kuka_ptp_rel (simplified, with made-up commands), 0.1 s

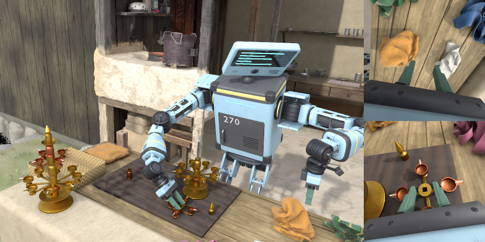R joints 86 24 -99 54 138 -54 85, 553 -81 49, -10 72 -68, 99 14 0, 39. L joints 115 75 -100 105 91 -86 -52, 435 437 237, -1 0 -100, 99 14 -1, 43. Torso joints 468. Base. Camera 1558 531 900, -80 -50 -34, -54 84 5

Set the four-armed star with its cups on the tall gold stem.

R: PTP_REL {A1 -0.17, A2 -0.20, A3 0.06, A4 -0.29, A5 0.03, A6 0.14, A7 0.00}
L: PTP_REL {A1 -0.02, A2 -0.01, A3 -0.01, A4 -0.07, A5 0.01, A6 0.03, A7 -0.06}
